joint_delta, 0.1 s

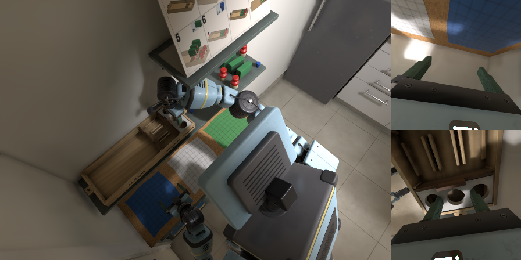R joints 143 9 -92 44 -75 108 -42, 629 -128 1120, 0 -1 -100, 98 -21 0, 61. L joints 39 16 -27 135 0 -83 23, 501 140 856, 80 -17 -57, 20 98 -1, 110. Torso joints 369. Base. Camera 253 212 1978, 27 -35 -90, -84 -54 -4

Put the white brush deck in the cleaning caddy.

R496504500510499495505494 B500500500
